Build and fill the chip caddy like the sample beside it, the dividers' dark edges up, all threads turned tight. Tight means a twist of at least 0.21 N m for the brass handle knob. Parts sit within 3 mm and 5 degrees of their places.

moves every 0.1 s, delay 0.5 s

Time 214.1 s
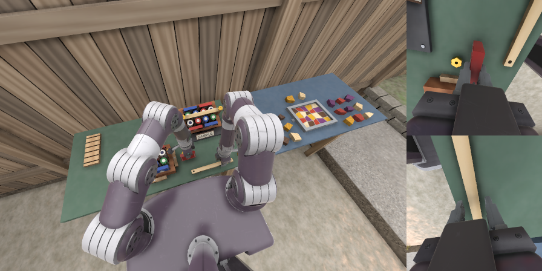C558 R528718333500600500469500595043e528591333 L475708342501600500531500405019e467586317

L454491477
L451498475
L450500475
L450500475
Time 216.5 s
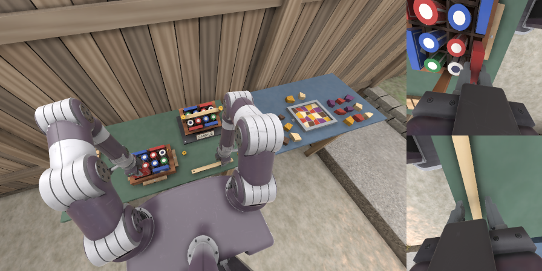C558 R528718334500600500469500595043e528591334 L412699312500600500531500405019e416572305

R500502498 L500503499
R500502498 L501503499
R500502499e500502499 L501503500e498504505
R500502500e500503500 L500502500e498503504
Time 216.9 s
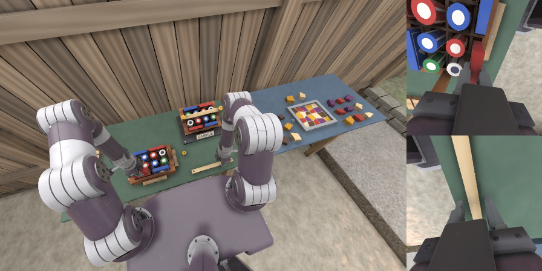C558 R528719334500600500469500595043e528592334 L412700312500600501530501405019e416574305

R501502499e500503501 L500502500e498503502
R501502499 L500502499e499504500
R500502499 L500503499e499504501
R500502499 L500504499e499505502
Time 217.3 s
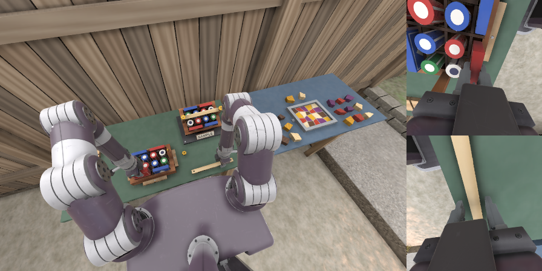C558 R528721333500600500470500595043e528593334 L412702312499600501530501405019e415575306

R500502499 L500504499e499506502
R500502499 L501504499e499505502
R500502499 L501505499e498506503
R501502499 L500505499
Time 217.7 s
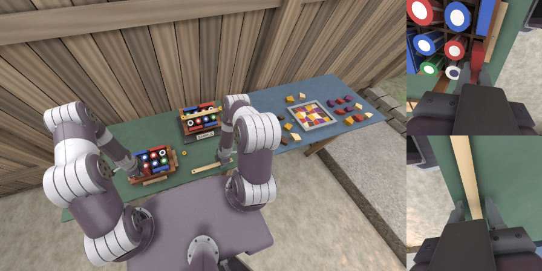C558 R528722333500600500470500595043e528595334 L412704312499600501530501405019e415577307

L500505499
R500501499 L500505499
R500501499 L501505499
R500502499 L501504499
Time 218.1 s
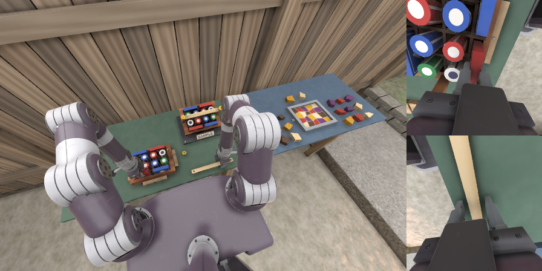C558 R528723333500600500470500595043e528595335 L412706312499600501530501405019e415579307

L500504499
R500501500500500500472 L500505499500500500510
R501501500 L500503499500500500505
hold
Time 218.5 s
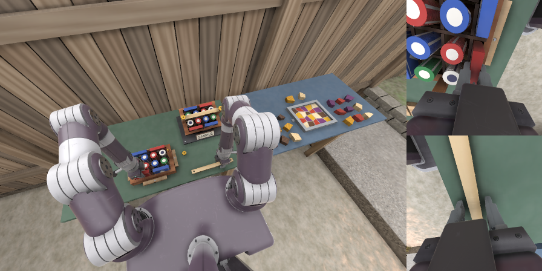C558 R528724333500600500470500595043e528597335 L412708312499600501530501405019e414582309

hold
R500500499
hold
R500500499500500500490
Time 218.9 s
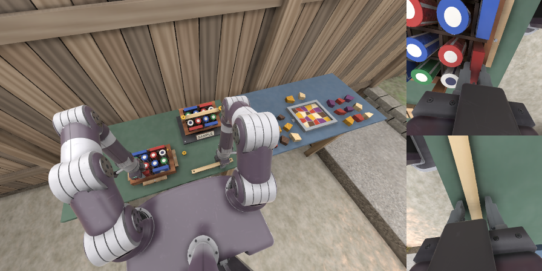C558 R528725333500600500470500595039e528597335 L412711312499600501531501405026e414584309

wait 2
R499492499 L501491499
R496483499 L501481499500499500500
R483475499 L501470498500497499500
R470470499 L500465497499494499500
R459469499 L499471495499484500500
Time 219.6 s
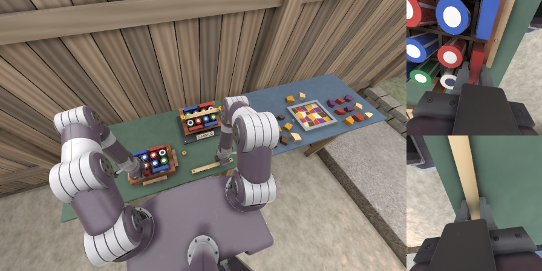C558 R528725333500600500470500595023e528598335 L412711312499600501531501405024e414584309

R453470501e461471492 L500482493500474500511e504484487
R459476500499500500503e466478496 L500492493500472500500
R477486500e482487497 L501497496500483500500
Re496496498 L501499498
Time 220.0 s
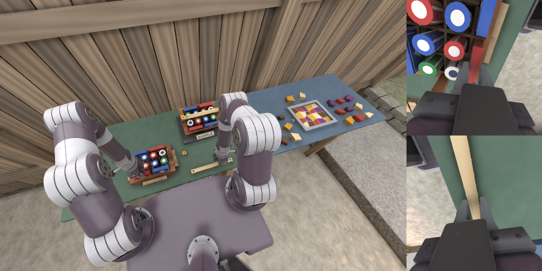C558 R523718333500600500470500595024e524592333 L412702312500600501533501406024e414577307

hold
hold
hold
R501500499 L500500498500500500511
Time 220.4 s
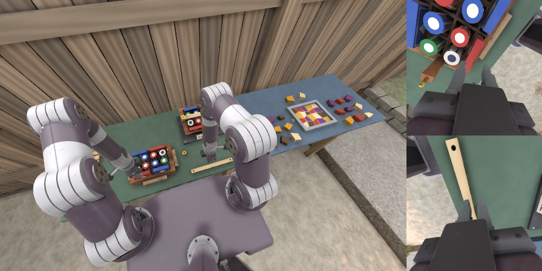C558 R507707334501600500470500595016e510581330 L412696310500600500562500422035e417570302

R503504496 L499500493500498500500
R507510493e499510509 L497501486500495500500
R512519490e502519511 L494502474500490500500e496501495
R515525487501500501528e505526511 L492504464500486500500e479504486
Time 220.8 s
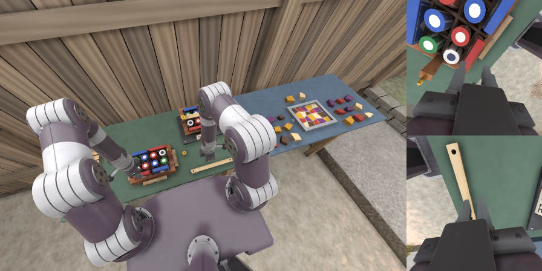C558 R506707334501600499470501595016e508579329 L412696310500600500563500422035e416569302

R512524489e505525508 L491505455500484499500e485503492
R506517494 L493506453500484499500
R503508498 L495507453500485500500
R501502499 L497509459500487500500
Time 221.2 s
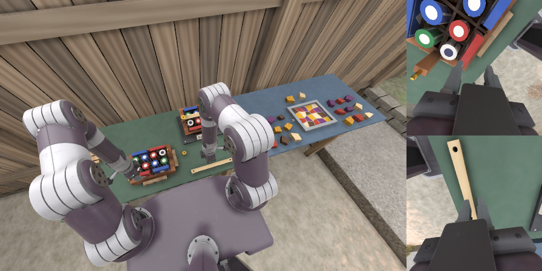C558 R508709332501600499470501595016e509581330 L411696306500600500567500425046e415569300

L499510472500492501500
L500511484499496501500
L501507494499498501500
hold
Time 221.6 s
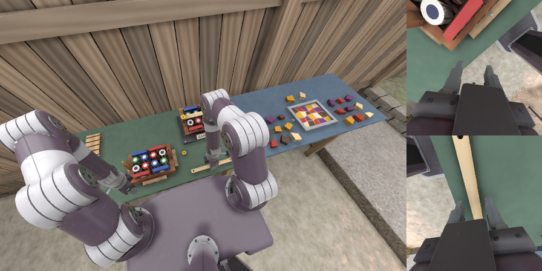C558 R512718329500600500470500595044e510590334 L408698288501600500582500442046e405571293

L501499499500500500500
hold
hold
hold
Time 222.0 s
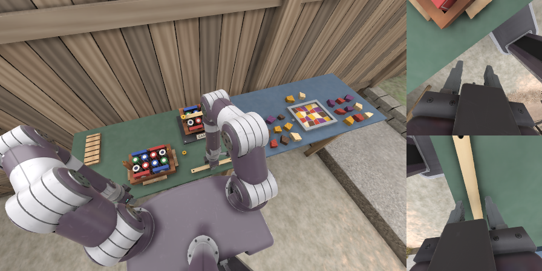C558 R512718329500600500470500595044e510591334 L407702279500600500587500451046e397576287

hold
R502500500 L501500500
L502500501
hold
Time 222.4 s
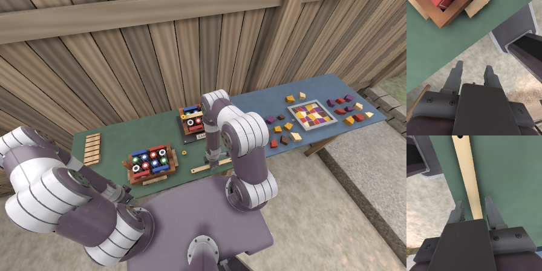C558 R512718329500600500470500595044e510591334 L407703278500600500587500451046e397577286

hold
L500499499
hold
R503501500
R505505501 L501499499
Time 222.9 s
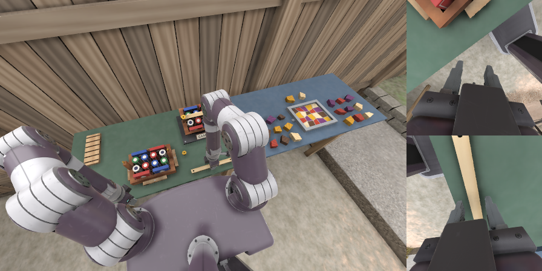C558 R513718329500600500470500595044e510591334 L407703279500600500587500451046e397577287

R506509500
R504512500
R501512500
R500509499
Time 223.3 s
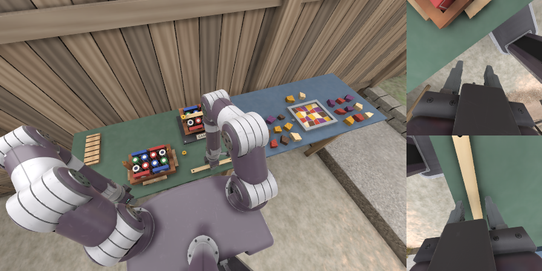C558 R513718329500600500470500595044e510591334 L407703279500600500587500451046e397577287

R500504499500500500472
R501501499
hold
R501500499
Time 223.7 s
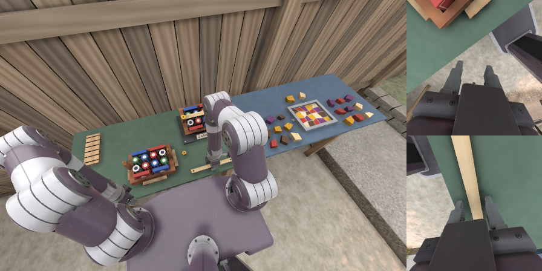C558 R514722329500600500470500595044e512595336 L407703279500600500587500451046e397577287

hold
hold
R501500500500500500490
hold
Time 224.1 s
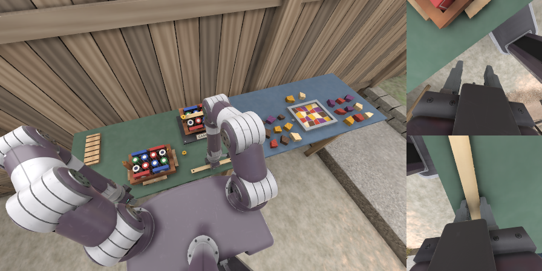C558 R514724329500600500470500595023e512597336 L407703279500600500587500451046e397577287

hold
R499493499
R496484499
R488471500
R478461501
R469457502
R464459502
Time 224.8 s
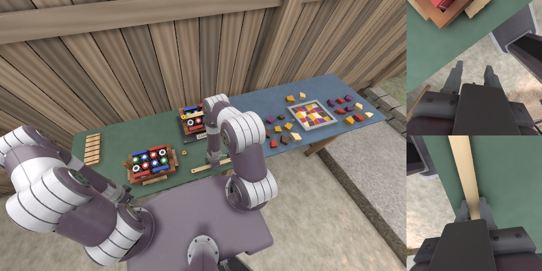C558 R514724329500600500470500595023e512597336 L407703279500600500587500451046e397577287

R459464503e478467479
R456470504
R452474504
R449477504
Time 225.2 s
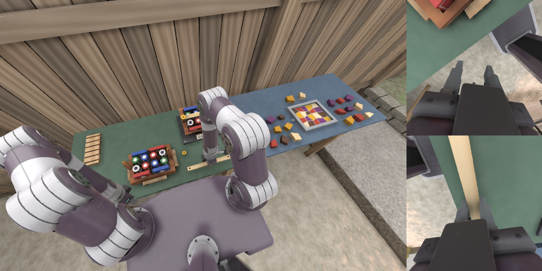C558 R507712330500600500470500595023e508586332 L407703278500600500587500451046e397577287

R448477503
R449478503
R448478504
R448480505
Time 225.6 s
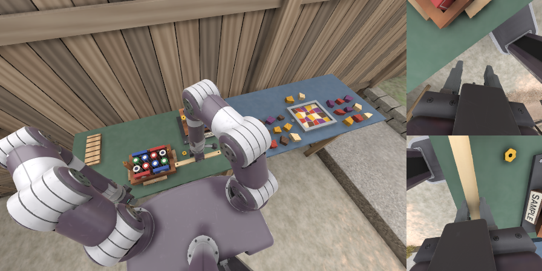C558 R490699332500600500470500595023e499574324 L407704279500600500587500451046e397579287

R448484505
R448488504
R450492504
R455496504
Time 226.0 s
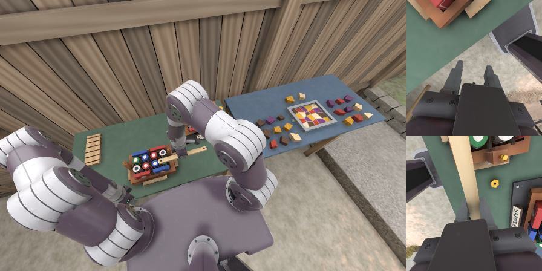C558 R469690333501600500470500595023e491569316 L407704279500600500587500451046e397579287

R468503503
R482508501
R494507500
hold
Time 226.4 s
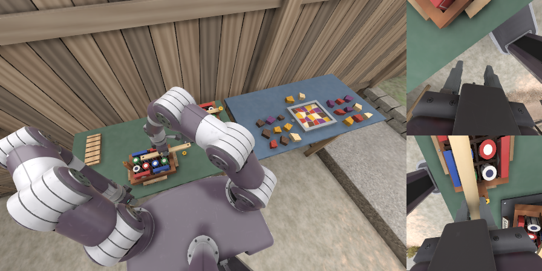C558 R447685335501600500470501595023e483571312 L407704279500600500587500451046e397579287

hold
hold
hold
hold
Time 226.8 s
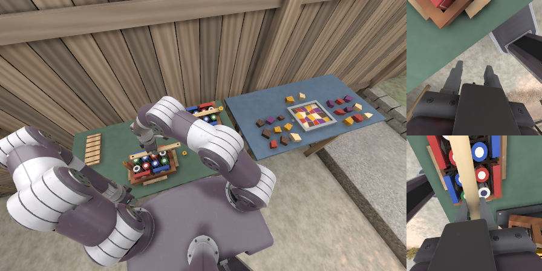C558 R435686336501600500470501595023e477578311 L408704279500600500587500451046e397579287

R489501496
R477502492
R473502490
R477502491499499501500
R483501493
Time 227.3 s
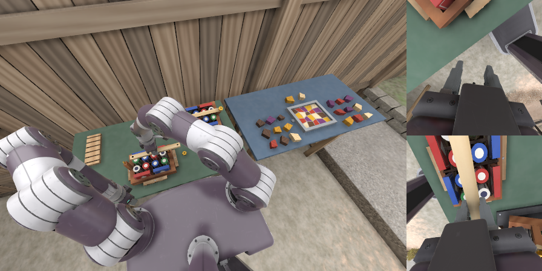C558 R435687336500600500470500595023e476579311 L408704279500600500587500451046e397579287

R489500495
R494500497
R497499498
R499499499
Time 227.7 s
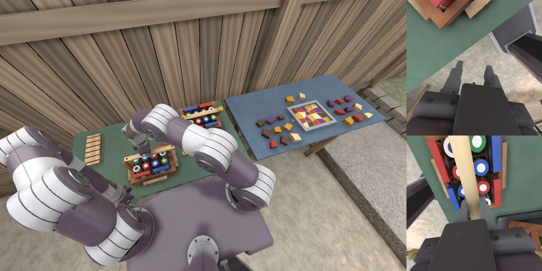C558 R426688333501600500470500595023e472583309 L408704279500600500587500451046e397579287

hold
hold
hold
hold
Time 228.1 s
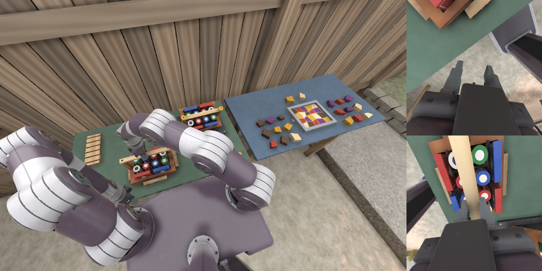C558 R421689332500600499469501595023e470587308 L408704279500600500587500451046e397579287

hold
R502498499
hold
hold
R502499499
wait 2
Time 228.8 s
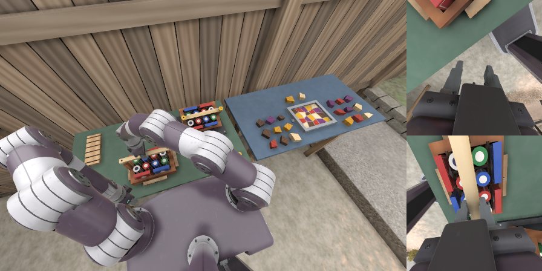C558 R421689332500600499469501595023e470587308 L408704279500600500587500451046e397579287

R501500499
hold
R501501499
R501502499
R502503499
R502503500
R502503500
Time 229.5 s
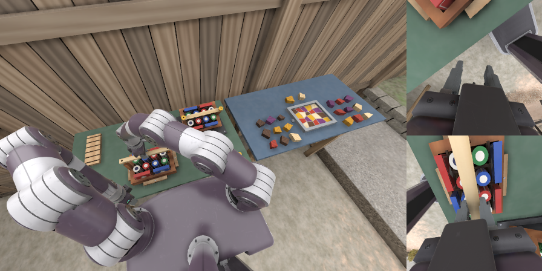C558 R421689332500600499469501595023e470587308 L408704279500600500587500451046e397579287

R501504499
R501505499
R501505499
R501505499
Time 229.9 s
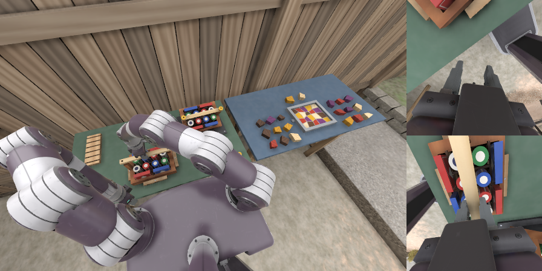C558 R421690331500600499469501595023e469588308 L408704279500600500587500451046e397579287

R501504499
R501504499
R502504499500500500513
R502503499
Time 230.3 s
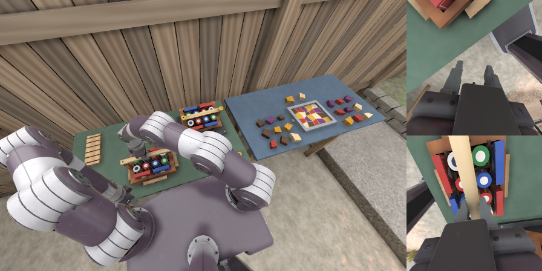C558 R421692331500600499469501595023e469589308 L408704279500600500587500451046e397579287

hold
hold
hold
hold
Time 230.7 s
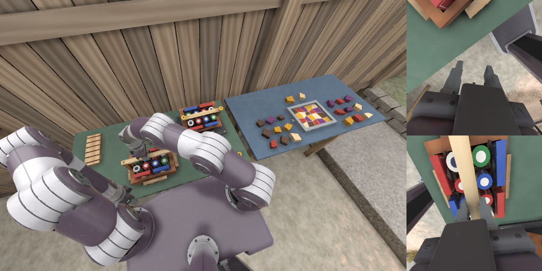C558 R421695331500600499469501595025e469591309 L408704279500600500587500451046e397579287

R502491500
R504483500
R513479501
R526479503501500500505 L502499501
R540484505 L505497507500497500500
R551489506500500500505 L508494515500494500500
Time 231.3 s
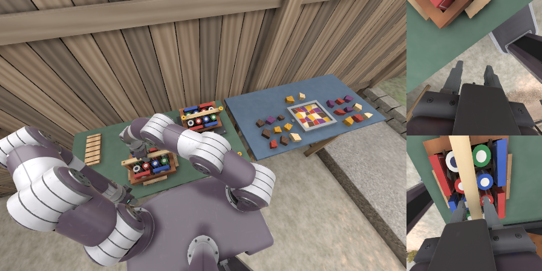C558 R421695331500600499469501595036e468592309 L408704279500600500587500451046e397579287

R557493506 L515490528500489501500
R558495506500499499500 L521486539500485501500
R557499507 L525485545500483500500
R557503507 L528484547500482500500
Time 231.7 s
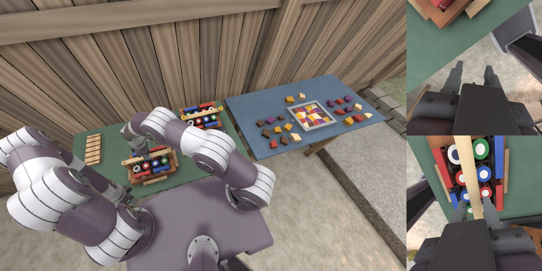C558 R426688332500600500469500595041e472583309 L408704279500600500587500451046e398579288

R555508506 L530484545500483500500
R555512505 L532484545501483499500
R555515505500499499500 L533485543501483499500
R555516506 L534484542501483500500
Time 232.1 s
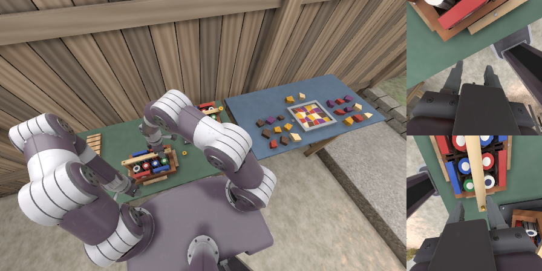C558 R447685335499600500469500595046e482571312 L413701290499600500593500464046e408574296

R555516506 L537483541500483500500
R555516506 L539484541500482500500
R555515506 L541487539500480500500
R555515506501499500500 L542489538501478500500
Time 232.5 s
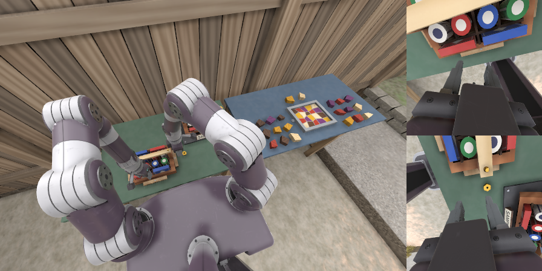C558 R469688338499600500468500595046e492567316 L425695308500600499599500488046e427568304

R555516506 L543492537501475500500
R555516506e540515512 L542497535501473499500e516505505
R555516506 L537510530500474499500
R555515505500500499500 L529525523500478500500
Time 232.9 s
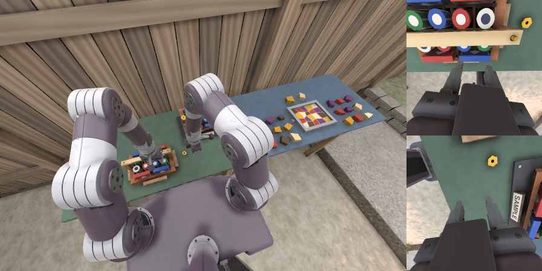C558 R491694340500600499467501595046e502569324 L440688325500600499599500513046e441564307

R555515506 L520539517501483500500
R554516506500499499500 L513549512501487499500
R554516506 L509553509501489499500
R554515507 L507551508501490499500
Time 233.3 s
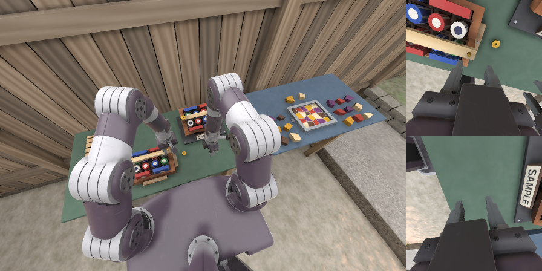C558 R513700343499600500466500594046e517574331 L457685341499600500588500547046e453566309

R552515507 L505539504501493500500
R548516507 L502527501501496500500
R534515505 L500512500
R519514503
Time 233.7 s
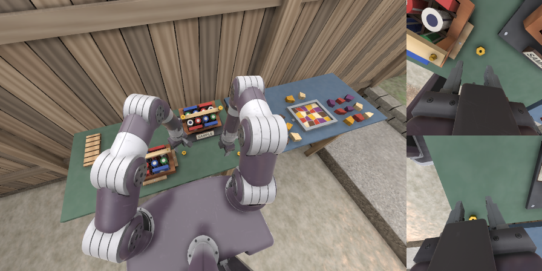C558 R535706346500600499466501594046e535579337 L466699349499600499573501568046e460580316

R507508502
Re494507482
R500499501
Re494503483
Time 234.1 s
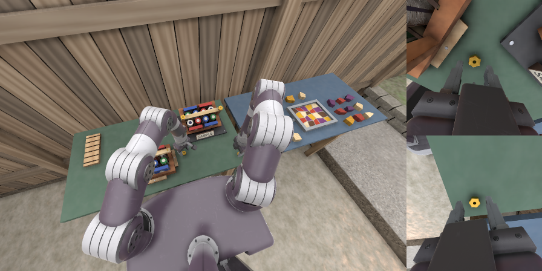C558 R555713348500600499466501594046e553586340 L469716351500600499566501575046e462596320

Re494503483
Re494503483
hold
R498499498
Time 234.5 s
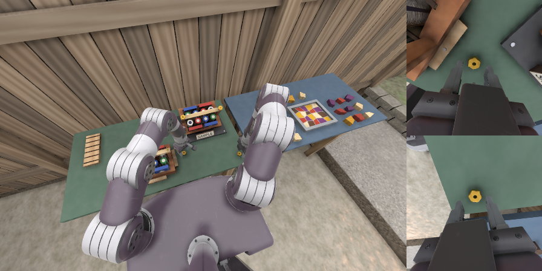C558 R560717349500600499465501594046e557590341 L469717351500600500566500575046e462597320

R497499498 L498499498
Re493503483
hold
Re494503483
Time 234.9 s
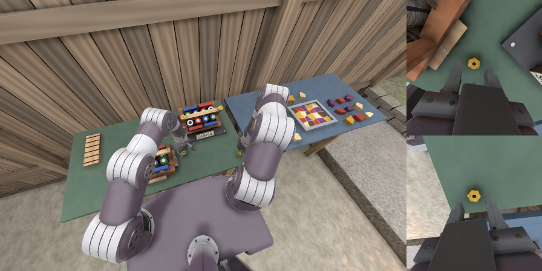C558 R560717349500600499466500594046e557590341 L469717351500600500566500575046e462597320

Re494503483
hold
hold
L499504500
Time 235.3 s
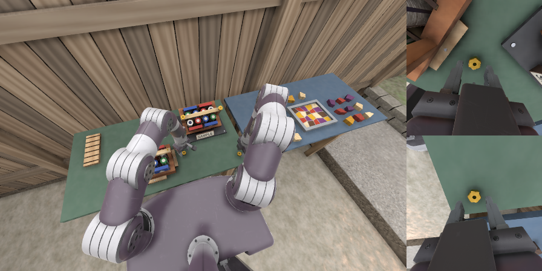C558 R560717349500600500466500594046e557590340 L468717351500600500566500575046e461597320

L498509501
L498513500
L499514499
L499511499
L499506499500500500476
L499502499
L500501499
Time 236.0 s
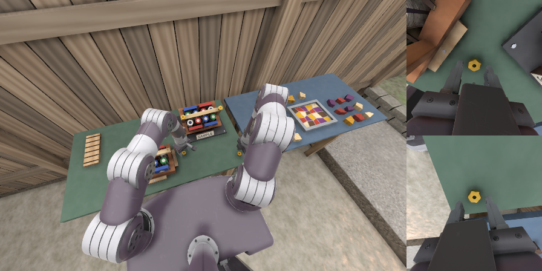C558 R560717349500600500466500594046e557590341 L468719352500600500566500575046e461599321

hold
hold
hold
L500501499501500500490
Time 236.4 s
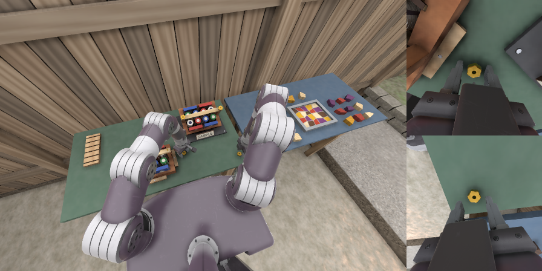C558 R560717349500600500466500594046e557590340 L468723352500600499566501575035e461604321

hold
hold
R495503498
R492508497
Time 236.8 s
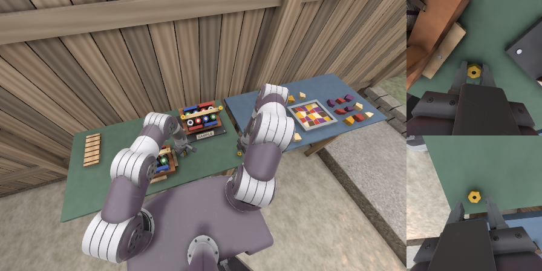C558 R560717349500600500466500594046e557590341 L468723352500600499566501575029e461604322

R494513498
R497514498
R499511499
R500506499501499500500
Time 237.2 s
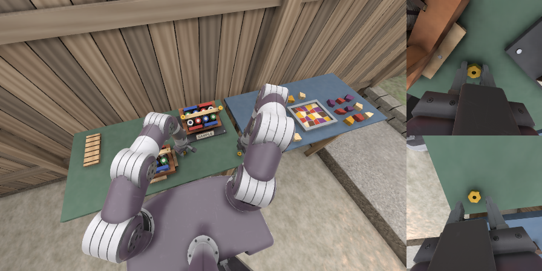C558 R560718349500600500466500594046e557590341 L468723352500600500566500575029e461604321

hold
hold
hold
R499499499500500500476
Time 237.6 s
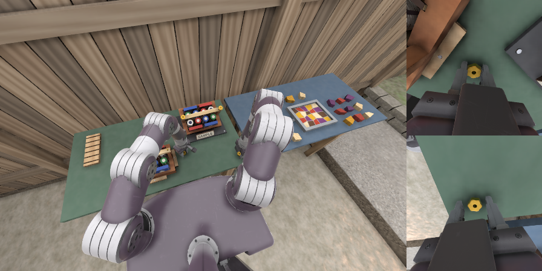C558 R558723349500600499466501594046e555595340 L468723352500600500566500575029e461604321

R499500499
hold
R500500499
hold
R500500499500500500492
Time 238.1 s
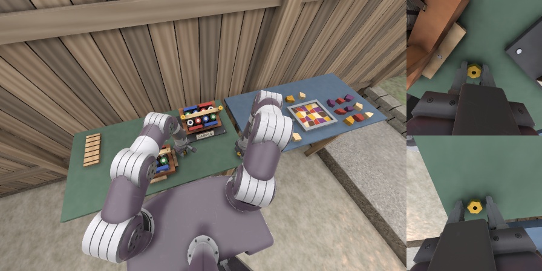C558 R558724349500600500465500594046e555597340 L468723352500600500566500575029e461604321

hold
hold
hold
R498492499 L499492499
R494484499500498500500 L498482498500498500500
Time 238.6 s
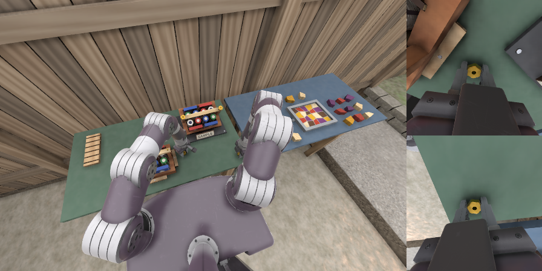C558 R558724349500600500465500594028e555597341 L468723352500600500566500575029e462604322

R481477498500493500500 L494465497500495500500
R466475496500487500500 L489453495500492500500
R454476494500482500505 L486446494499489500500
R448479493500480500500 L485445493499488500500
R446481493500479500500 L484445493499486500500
